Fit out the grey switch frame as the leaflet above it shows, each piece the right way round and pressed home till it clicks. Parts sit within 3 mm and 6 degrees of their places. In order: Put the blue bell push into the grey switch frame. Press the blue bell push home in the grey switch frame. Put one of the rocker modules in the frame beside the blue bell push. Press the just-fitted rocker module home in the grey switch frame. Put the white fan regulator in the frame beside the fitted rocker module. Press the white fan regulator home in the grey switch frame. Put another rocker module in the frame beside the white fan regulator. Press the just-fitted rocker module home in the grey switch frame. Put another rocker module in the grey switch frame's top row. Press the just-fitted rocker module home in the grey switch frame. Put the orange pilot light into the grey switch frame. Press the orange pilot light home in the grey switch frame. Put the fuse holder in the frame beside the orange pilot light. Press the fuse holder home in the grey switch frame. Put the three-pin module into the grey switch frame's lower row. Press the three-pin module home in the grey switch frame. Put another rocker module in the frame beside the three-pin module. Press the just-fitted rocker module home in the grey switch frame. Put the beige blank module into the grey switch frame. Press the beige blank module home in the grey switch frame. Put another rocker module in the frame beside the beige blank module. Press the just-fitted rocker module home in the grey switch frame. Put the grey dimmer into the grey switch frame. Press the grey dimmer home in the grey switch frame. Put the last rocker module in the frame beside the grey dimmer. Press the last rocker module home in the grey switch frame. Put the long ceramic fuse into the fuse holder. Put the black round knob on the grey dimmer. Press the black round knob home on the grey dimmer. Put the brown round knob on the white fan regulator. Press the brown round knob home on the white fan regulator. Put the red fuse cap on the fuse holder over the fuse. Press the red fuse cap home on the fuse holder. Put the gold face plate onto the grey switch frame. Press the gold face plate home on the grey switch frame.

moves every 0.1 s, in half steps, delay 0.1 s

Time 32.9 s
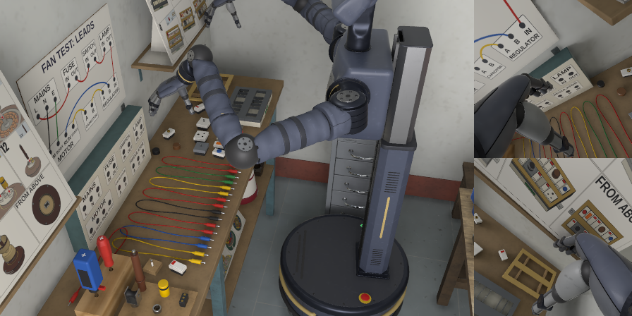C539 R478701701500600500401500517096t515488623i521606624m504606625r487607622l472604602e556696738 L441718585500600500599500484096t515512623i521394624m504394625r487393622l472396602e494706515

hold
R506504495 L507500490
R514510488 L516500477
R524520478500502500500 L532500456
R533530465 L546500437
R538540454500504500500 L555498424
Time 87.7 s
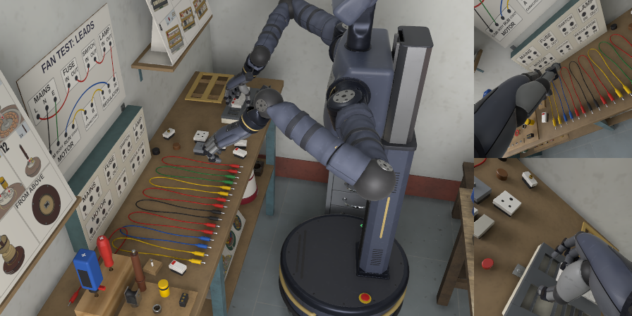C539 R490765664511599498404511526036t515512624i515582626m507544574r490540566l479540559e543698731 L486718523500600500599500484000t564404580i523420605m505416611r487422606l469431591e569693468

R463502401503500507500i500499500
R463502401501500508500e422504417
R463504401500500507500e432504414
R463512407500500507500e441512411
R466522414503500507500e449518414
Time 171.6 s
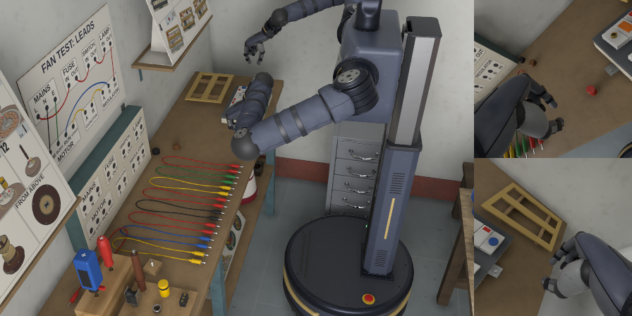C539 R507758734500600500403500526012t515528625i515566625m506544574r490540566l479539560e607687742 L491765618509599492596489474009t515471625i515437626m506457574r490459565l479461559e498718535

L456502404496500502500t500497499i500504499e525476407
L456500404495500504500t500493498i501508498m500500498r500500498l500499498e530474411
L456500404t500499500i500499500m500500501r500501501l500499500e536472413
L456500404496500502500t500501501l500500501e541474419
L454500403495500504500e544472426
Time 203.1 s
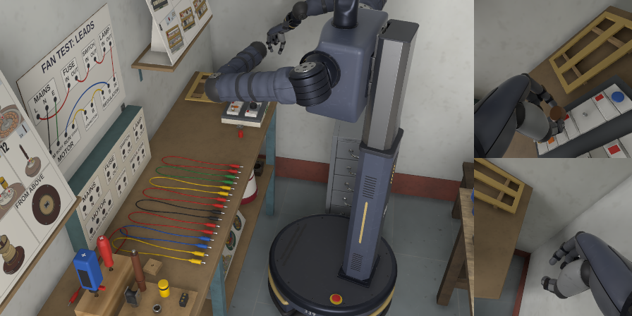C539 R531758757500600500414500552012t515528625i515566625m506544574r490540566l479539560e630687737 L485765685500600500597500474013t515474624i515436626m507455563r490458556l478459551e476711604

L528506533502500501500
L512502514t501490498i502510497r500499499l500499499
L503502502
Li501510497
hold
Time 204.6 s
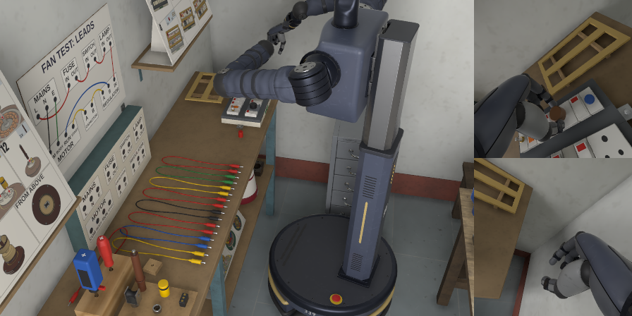C539 R531757757499600500414499552012t515528625i515566625m506544574r490540566l479539560e630687737 L491767693499600500597501474013t515474625i515436625m507456564r490457558l478459552e483712612

L500512500t500501500i500499500
Lt500502500i500498500
L498500499t500503500i500497500
Lt500504500i500496500
Li500494500m500502503r500500502l500502502
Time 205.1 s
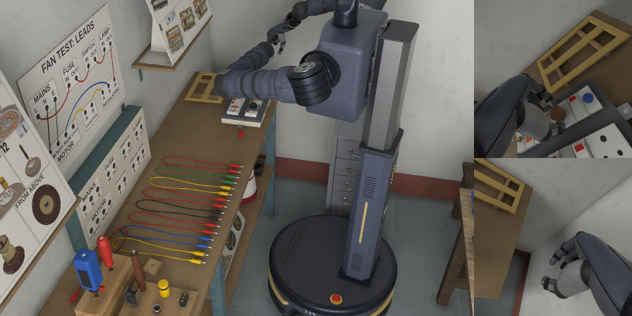C539 R531757757500600500414500552012t515528625i515566625m506544574r490540566l479539560e630687737 L491769693499600500597501474018t515477625i515433626m507455565r490457558l478459552e483713612

L500500500t500501500m499501507r500502506l501502503
L500498500m499501507l501501505
L500490500m500499506r500500503
L504482498500500497500m500500502r500500502l500500503
L508476496499500492500m500500502r500500502
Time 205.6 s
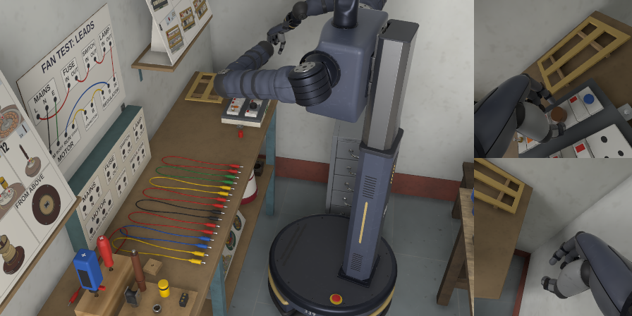C539 R531758757500600500414500552012t515528625i515566625m506544574r490540566l479539560e630687737 L491768693499600500597501474022t515479625i515427626m506457572r490459563l479461557e483713612

L515478493498500486500r500501502l500500502
L527488487494500481500
L527502487494500484500r500501501
L515512493497500490500
L502518497
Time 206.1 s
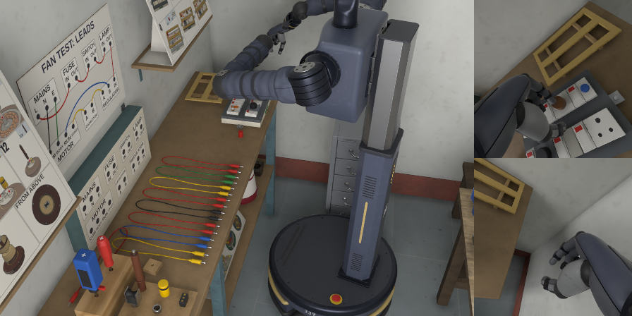C539 R531757757500600500414500552012t515528625i515566625m506544574r490540566l479539560e630687737 L497765691513599497596487475022t515479625i515427626m506457574r490460566l479461559e482713611

L498528499e501506498
L500536497
L501532496
hold
Li499496502
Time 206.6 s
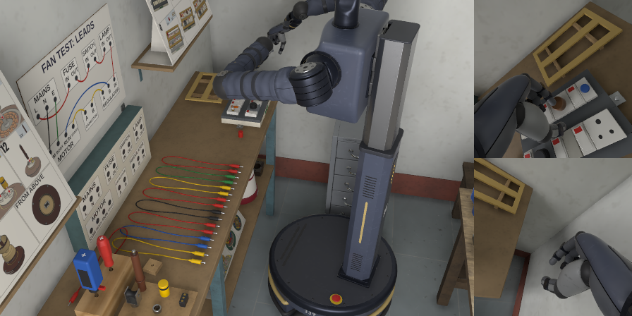C539 R531757756499600500414499552012t515528625i515566625m506544574r490540566l479539560e630687737 L496766691511599499596489475020t515479625i516431624m506457574r490460566l479461560e482713611

Li499494502
L505522496i499493502
L505506496i499492502
L501494491i499492502
L498490482498500499500
L495488462t500496499i500502500
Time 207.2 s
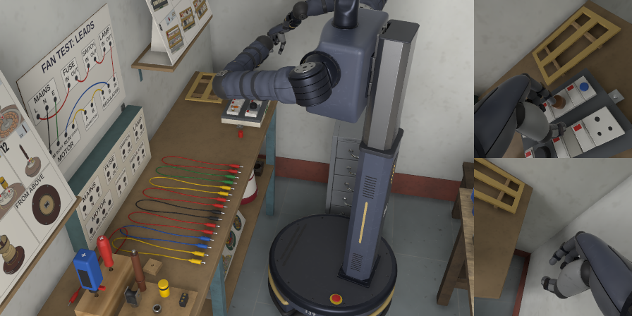C539 R531758757500600500414500552012t515528625i515566625m506544574r490540566l479539560e630687737 L497765690513599497596487474022t515479625i515426626m506457574r490460566l479461560e482713611

L496490440500500503500t501492498i501510498m500500499r500500499l500500499
L495496422501500506500t500497500i500507499m500500501r500499500l501500500e465500445
L493500411501500506500t500497500i500506499m500499500e464500434
L491500407501500506500t500493499i501508499m500499498r500500498l500500498e465502428
L490502404500500507500t500502500i500499500m500499500r500501500l500500501e469504426
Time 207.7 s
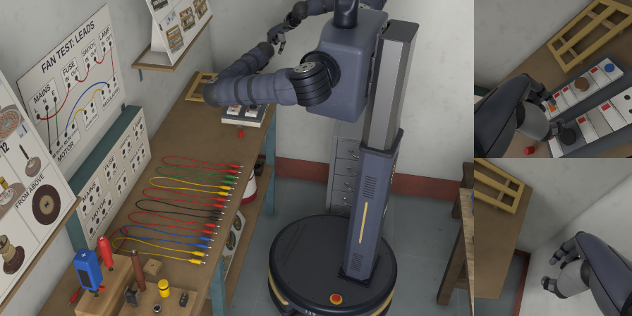C539 R531757757499600500414499552012t515528625i515566625m506544574r490540566l479539560e630687737 L495763673509600498596491474015t515474624i515431625m506457574r490459566l479461559e473713598

L491506403501500508500m500500501l500500501e475504425
L492512405501498508500e479504426
L492522413501500506500e487506429
L495534425499500504500r500499500e492514433
L497538443e499514450
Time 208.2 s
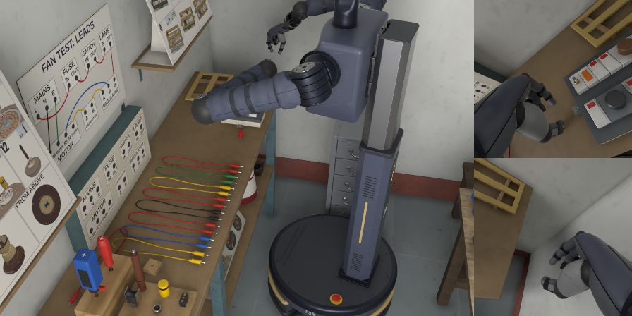C539 R531757757500600500414500552012t515528625i515566625m506544574r490540566l479539560e630687737 L492766647502600500597499474017t515476624i515431625m506456574r490460566l479461560e467714576

L497536470499500502500e503512472
L500528490e503510490
L500514497
hold
hold
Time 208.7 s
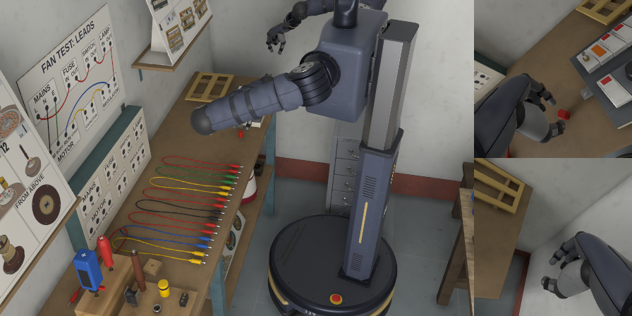C539 R531758757500600500414500552012t515528625i515566625m506544574r490540566l479539560e630687737 L492774639500600500597500475017t515476624i515431625m506456574r490460566l479461560e467717569

hold
L502508501
L502518501
L500522500
L500522500t500496500i500503500
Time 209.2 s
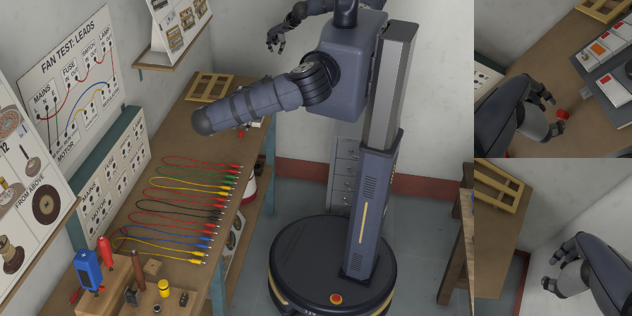C539 R531757757500600500414500552012t515528625i515566625m506544574r490540566l479539560e630687737 L492776639500600500597500475017t515476624i515431625m506456574r490460566l479461560e467718569

L500516500502500501500i500504500
L500510500t500496500
Lt500496500i500504500
Li500504500
Lt500497500i500504500
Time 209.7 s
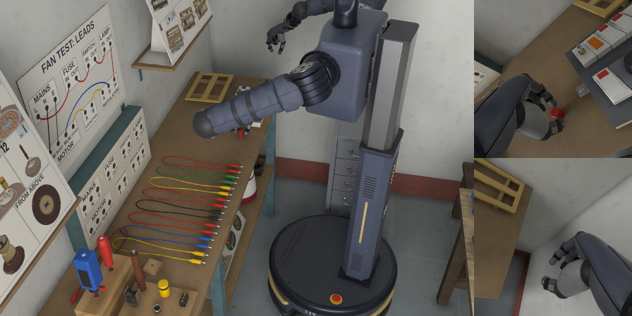C539 R531757757500600500414500552012t515528625i515566625m506544574r490540566l479539560e630687737 L492780639500600500597501475011t515471624i515434625m506456574r490460566l479461560e468720568

Lt500497500i500504500
Lt499497500i500504500
L500498500t499500500i500501500
L500482500t500496499i500505499m500500499r500500499l500500499
L499462502t501491497i501508497m500500497r500500497l500500497
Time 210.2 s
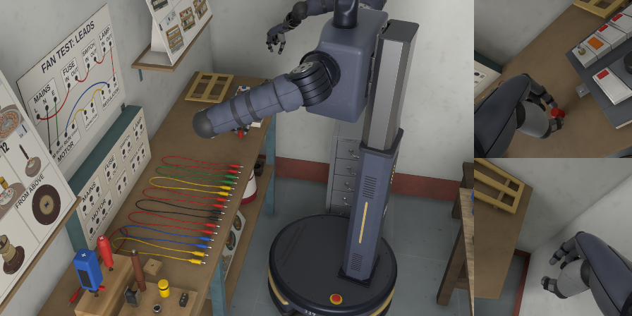C539 R531757757500600500414500552012t515528625i515566625m506544574r490540566l479539560e630687737 L492779639500600501597501475007t515469624i515438626m506456574r490460566l479461560e468720568

L496438512t502489497i502510497e488468516
L493424527m500500497r500500497l501500497e488460531
L487432552t502489497i502511497m500500497r500500497l501499498e493466547
L481452575m500500497l501499498e501474560
L477474587m500500497r500500497l500500498e508482565
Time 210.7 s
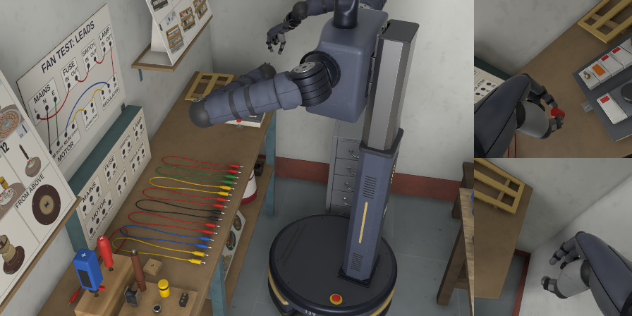C539 R531757757500600500414500552012t515528625i515566625m506544574r490540566l479539560e630687737 L490764645499600501597501475005t515468624i516440625m506456570r490460562l479460556e466713575

L478494588e513492561
L482504569m500500497r500499497l500500498e515498551
L488508543
L493506520m500500497r500499498l500499498
hold
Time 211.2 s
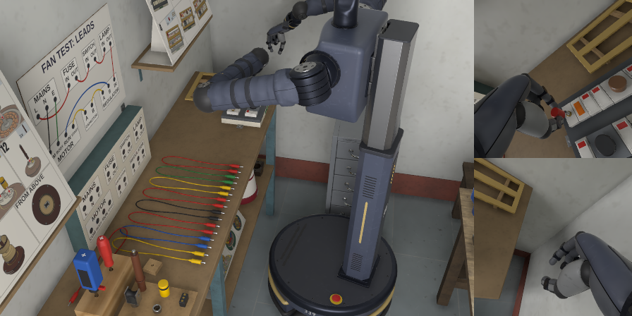C539 R531758757500600500414499552012t515528625i515566625m506544574r490540566l479539560e630687737 L485761666500600500597500475005t515468624i516440625m507456566r490459558l479460553e468710589

Lm500499498r499499499l500499498
hold
L501502498
L503504500505500506500m500500499r500499499
L506508499510500510500
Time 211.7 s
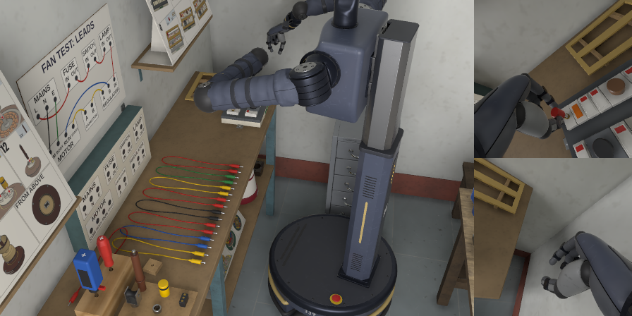C539 R531758757500600500414500552012t515528625i515566625m506544574r490540566l479539560e630687737 L485762666500600501597500475005t515468624i516440625m507455563r490458557l478459551e469710589

L504514498507500507500
L501518498
L500518500
L500512500
L500506500
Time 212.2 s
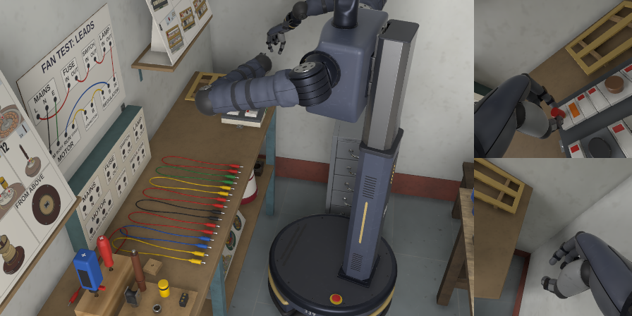C539 R531758757500600500414500552012t515528625i515566625m506544574r490540566l479539560e630687737 L485765666494600505597507475005t515468624i516440625m507455563r490457556l478459551e469713589

L498504499
hold
L498502499t502491498i501507498
L498504499t500497499i500503499
L500506500t500501500i500499500
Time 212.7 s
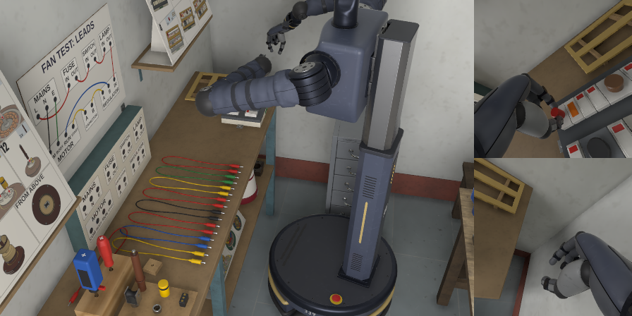C539 R531757757500600500414500552012t515528625i515566625m506544574r490540566l479539560e630687737 L485767666494600505596507475005t515468624i516440625m507455563r490457556l478459551e470714588

L500504500t500502500i500498500
Lt500503500i500497500
Lt500504500i500496500
Lt500504500i499496500m500501505r500500503l500500503
Lt500502500i499497500m500502507r500501504l500501503
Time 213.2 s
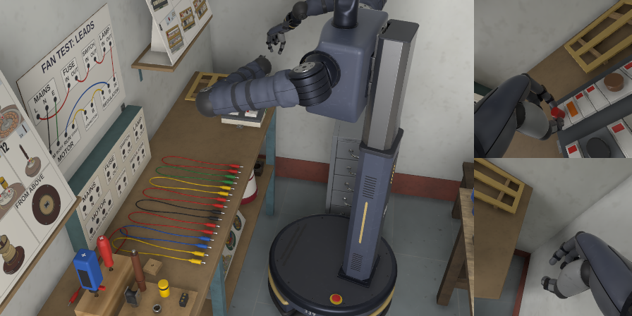C539 R531758757500600500414500552012t515528625i515566625m506544574r490540566l479539560e630687737 L485768666494600505596507475010t515471624i516437626m507455563r490457556l478459551e470714588

L500496500t500501500m500502508r500502507l501502506
L500490500500500497500m500500504r500501504l500501504
L501482498497500493500m499499504r500499503l500500503
L504474498494500488500m500500502r500500502l500500502e493482500
L511476495491500481500m500500502r500500502e494484501
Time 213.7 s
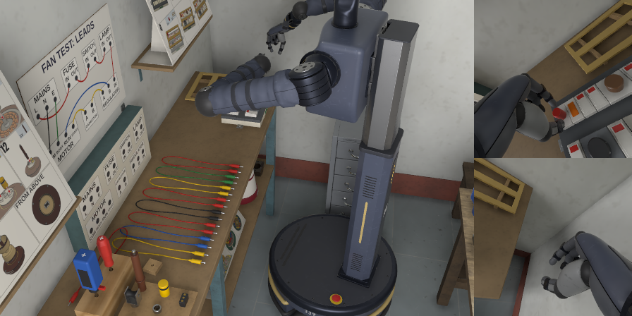C539 R531758757500600500414500552012t515528625i515566625m506544574r490540566l479539560e630687737 L485765666497600504597504475014t515474624i515433626m507457571r490459563l478460557e469713588

L519488491489500475500m500500502e496496495
L516502492491500479500r500501501l500500501
L508512496495500489500r500501501
L501518498
L500526497r500500501
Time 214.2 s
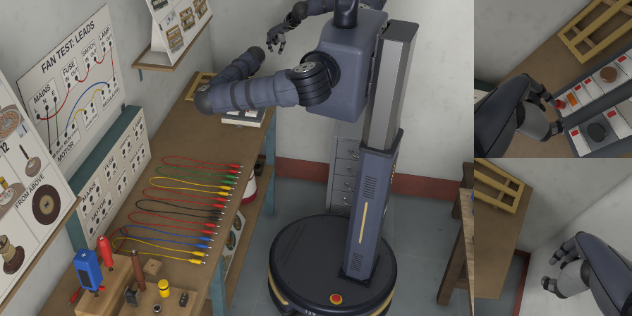C539 R531758757500600500414500552012t515528625i515566625m506544574r490540566l479539560e630687737 L489763664513599497596486475014t515474624i515433626m506457574r490459565l478460559e469712588

L499530494i500498500l501501501
hold
Li499494502
Li499493502
Li498492503
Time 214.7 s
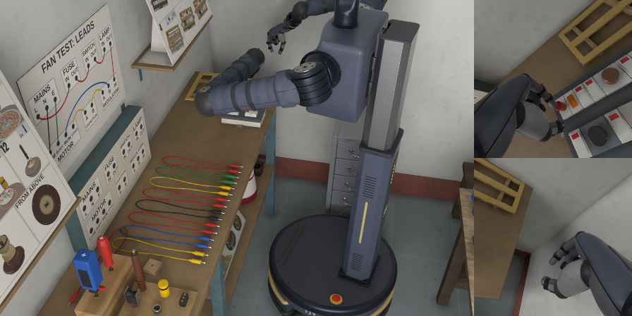C539 R531757757499600500414499552012t515528625i515566625m506544574r490540566l479539560e630687737 L488764664512599498596488475011t515474624i516437623m506457574r490460566l479461560e469713587

Rt504502500i500504501m500500501 Li498491503
Rt527514497i499519501m499502517r500499505l500500501 Li498490503
Rt546533485i503548493m498527545r498509535l499500516 Li498489503
Rt546549469i507564478m497579544r494551554l492521540 Li498489503
Rt521557458i510553475m499599515r493595532l483564536 Li498488503
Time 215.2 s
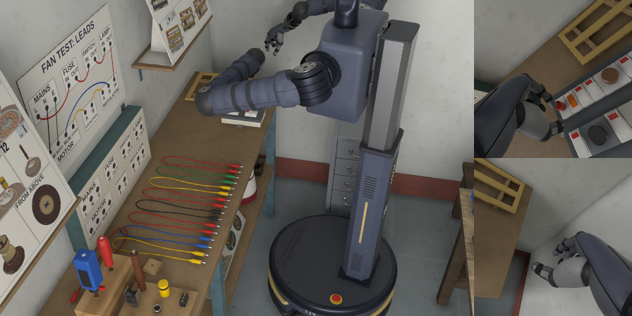C539 R532757756499600500414499552014t552548618i516599624m505555608r490541588l478538569e630687737 L488764664512599498596488475012t515474624i515436624m506457574r490460566l479461560e469713587

Rt497547462i509530479m500582482r493589501l481578511
Rt490526478i505512489r498556478l487561486 Li498487502
Rt493509493i502501498m501512489r500518486l497522488
Rt499500500i499483510m501493505r501503497l499507494 Li498487502
Rt502497503i498459514m500467516r502481511l501493504 Li498486502
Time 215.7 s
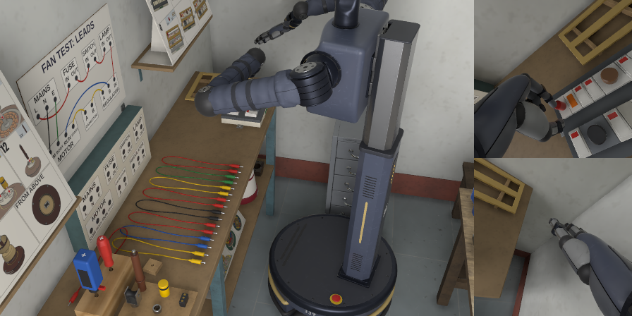C539 R532757756499600500414499552030t561601575i526640600m504652603r482641601l460618590e630687737 L488764664512599499596488475012t515474624i515435625m506457574r490460566l479461560e469713587

Rt501496504i498450505m500444512r503456513l505474510
Rt503496503i498460495m500450501r504445503l508458505 Li499485502
Rt503497502i499480494m500469494r503458493l507462497
Rt502498501i500492496m500488496l504477493
Rm500493497l501491496 Li498485502
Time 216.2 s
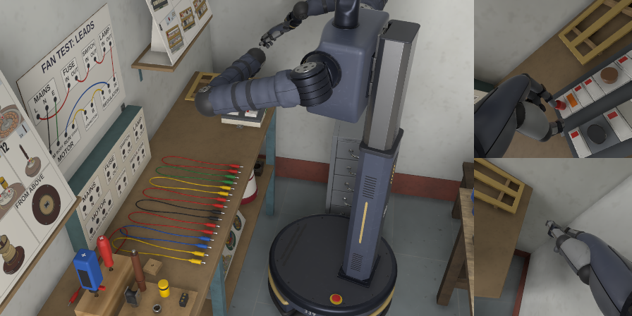C539 R532757756499600500414499552000t564596579i523583607m505589614r487581607l468575594e630687737 L488764664512599498596488475013t515474624i515434625m506457574r490460566l479461560e469713587

Rl501496498 Li498484502
R487504501498500499500 L501520496
R470506501496498495500 L501506496
R446510500493494490500 L493498503496500495500i498485502
R421514497491492486500 L481492513497498493500
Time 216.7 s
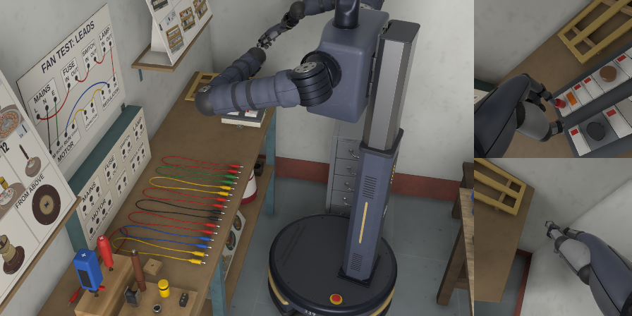C539 R528758756502600498414503551000t564596580i523581605m505584611r487578606l469569591e626686738 L489763664513599497596487475016t515474624i515428626m506457574r490460566l479461560e469713587

R406518494490490483500 L466490530501494488500i500501500
R399520494488490482500 L452494549502490484500i501512499e503488520
R396522494487490483500 L440502563502488480500i501513498
R395528496487490483500e357500496 L431510569502486477500
R400534495488490482500e358512484 L434526564502486480500
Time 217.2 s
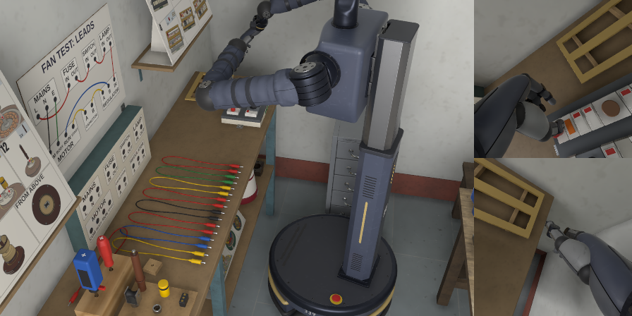C539 R504763755517598488412521542000t564596580i523581605m505584611r487578606l469569591e593683745 L479762674525597499595475481016t515474624i515429626m506457574r490460566l479461560e470711592

R407538495490490483500e369528470 L446544555504488484500
R430538494491492486500e396534467 L464552536503492490500i500501500
R458534497493494493500 L483546517501496496500
R482526502497496498500 L496530505
R496512502 L502514501502500501500
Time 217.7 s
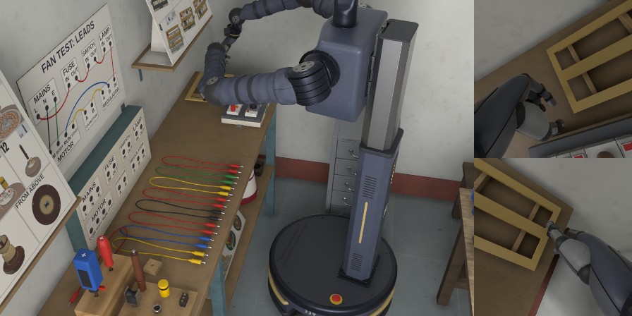C539 R483773753533592480413538531000t564596580i523581605m505584611r487578606l469569591e561690738 L467773687539592502592461489014t515474624i515432625m506457574r490460566l479461560e476713602

hold
hold
hold
Lt504498500i500496500m500500501
Lt527487498i499478500m499499514r500501505l500500501
Lt546467486i501453492m497470546r498491534l500500513
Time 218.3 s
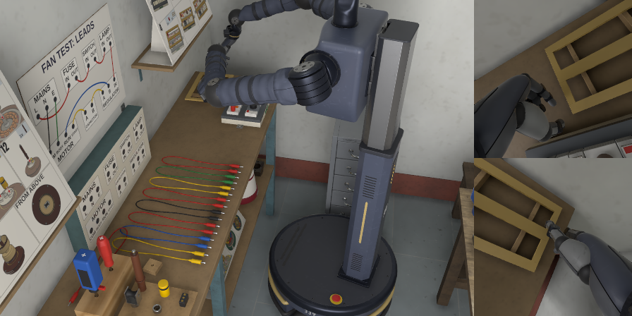C539 R482774753533592480413538530000t564596580i523581605m505584611r487578606l469569591e560692737 L467774687539592503592462489014t516473624i515432625m506457574r490460566l479461560e476714602

Lt547450469i505439479m496418544r493449554l492478540
Lt522442457i509451476m498399515r493405532l482436537
Lt495451461i509473481m501423486r495411501l481422513
Lt486471477i507489490l485441488
Lt492489491i504498498m501492493
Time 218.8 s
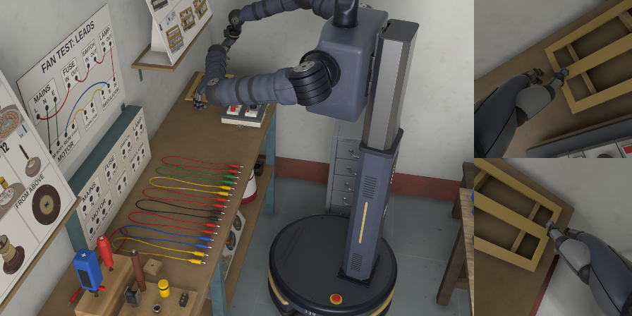C539 R482774753533592480413538530000t564596580i523581605m505584611r487578606l469569591e560692737 L467774687539592503592462489032t567409583i523363603m503360614r483376614l463406603e476714602

Lt498498499i501516510m500509505r500501500
Lt503503502i498541513m500532513r501519510l501507505
Lt503504505i497550505m501552508r503542510l506527510
Lt505506505i498540495m501549497r503549500l509542505
Lm500530493r502538492l508538496
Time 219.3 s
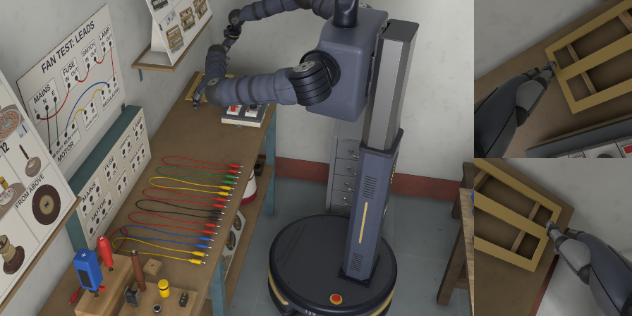C539 R482774753533592480413538530000t564596580i523581605m505584611r487578606l469569591e560692737 L467774687539592503592462489000t560400577i524399613m504384620r485383614l460392596e476714602

Ll505522493
Li500503498m500504498
Lt501501500m500502498l501503498
R496508499500500497500 L496506502
R486520499 L486520505
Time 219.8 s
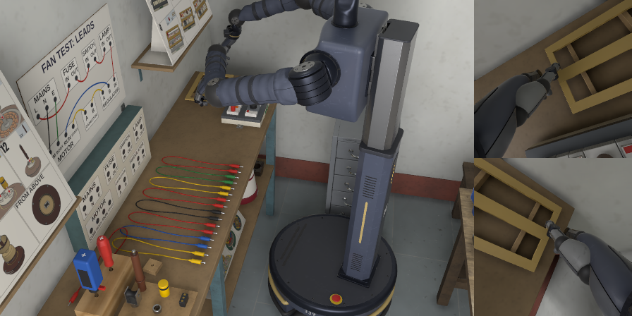C539 R482774753533592480413538530000t564596580i523581605m505584611r487578606l469569591e560692737 L467774687539592503592462489000t564404580i523419605m505415612r487421606l468430592e476714602

R481530499 L484530508
R486530495 L489530512e507496517
R493522493502502501500 L497522510e503490517
R496510492 L501508508
R499502492 L504502508
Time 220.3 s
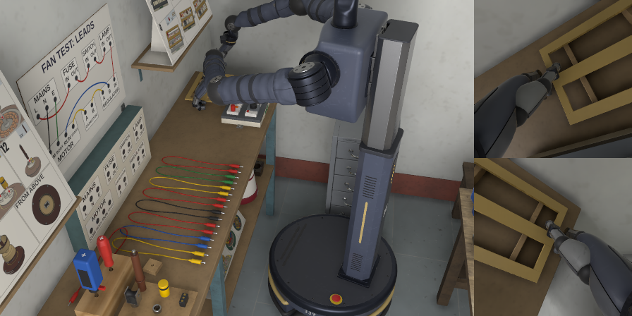C539 R479781753534592480413539531000t564596580i523581605m505584611r487578606l469569591e555697734 L464781690539592503592462489000t564405580i523420605m505416611r487421606l468431591e478714605

R500500490 L501500508
R499500492 L501500508
R499500492 L501500508
R499498492 L503500507
hold
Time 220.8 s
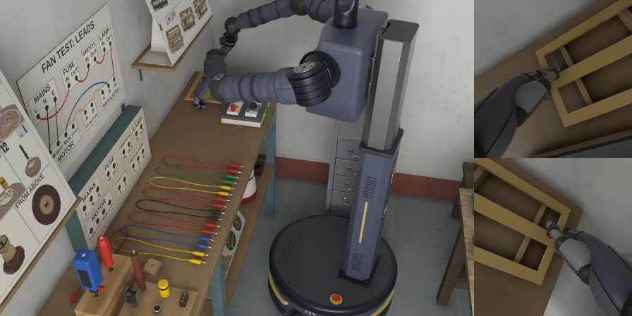C539 R478781751533592480413538532000t564596580i523581605m505584611r487578606l469569591e555696734 L464781692539592503592462490000t564405580i523420605m505416611r487421606l468431591e480714608

R497492493 L503490502
R496476495 L503476502
R500456493e509470509 L504456501
R507438487497498500500i501499500e518454513 L510436497
R516432477494498501500e532454518 L521430485504502501500
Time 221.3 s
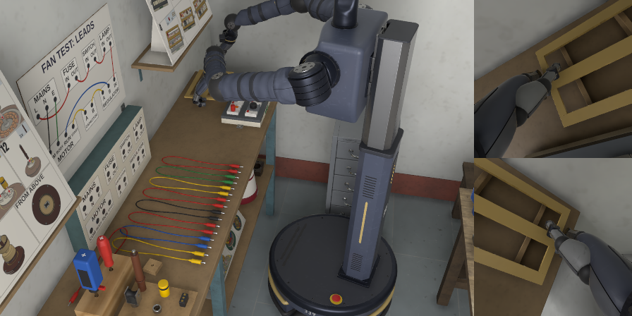C539 R478776750534592480413538532000t564596580i523581605m505584611r487578606l469569591e556693735 L465777692539592503592462490000t564405580i522420605m505416611r487421606l468431591e479712607

R531438463493498503500e551462525 L534438470508504499500i502500500
R545456448492500501500 L546458457510504497500
R553478440489500502500 L555478448510504497500
R557494438489500502500 L557492445510504497500
R558500436489500502500 L560498444508504496500
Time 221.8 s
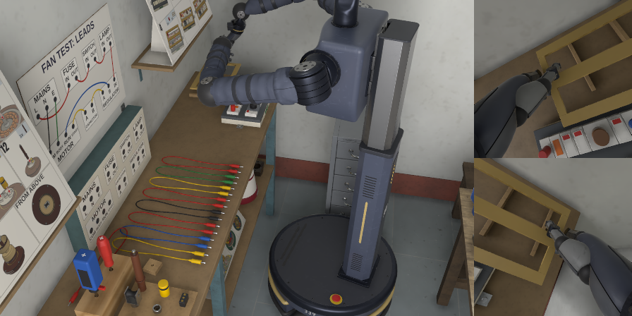C539 R488763740532591474413539531000t564596580i522580605m505584611r487578606l469569591e570684741 L474764682539592509592462487000t564405580i523419605m505416611r487421606l468431591e470710593

R558500436490498503500e559492510 L560500444508504496500
R558498436490498503500e553492509 L560500444510504497500
R560498434489500502500i502499500e557498507 L559500442510506497500i502500501
R560500434489498502500e555504505 L558498443510504497500
R557500438489498502500e550506502 L560500444508504496500
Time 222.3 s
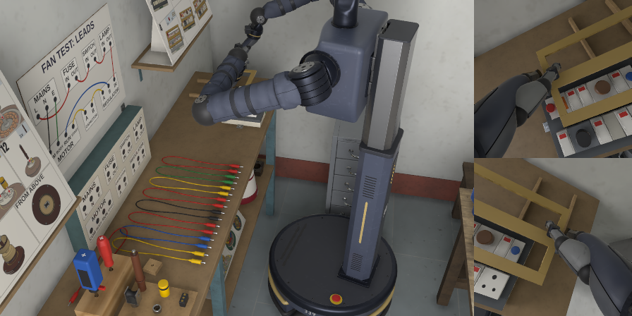C539 R505763724529590466413539529000t564596580i522580605m505584611r487578606l469569591e587682745 L489764666541590516591462482000t564405580i523419605m505416611r487421606l468431591e467716577

R555498441489498502500i502500500e549502501 L559500449510504497500
R546508450489496502500 L548510458510504497500i501501500
R529524464490496503500 L533522472510504497500
R514536478492498501500 L519534487508502496500
R505538489492498501500 L508538499507502497500
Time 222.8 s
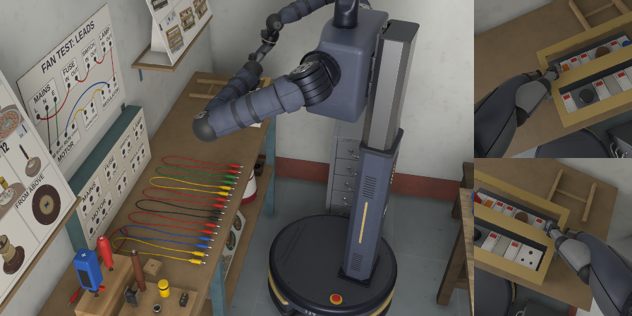C539 R517766711527587459412539526000t564596580i523580604m505584611r487578606l469569591e599684745 L502766653543587523590461478000t564405580i523420605m505416611r487421606l468431591e468722564

R502530494 L503528502506504499500
L502512504
Ri502501501 Li502499501
hold
R497500493
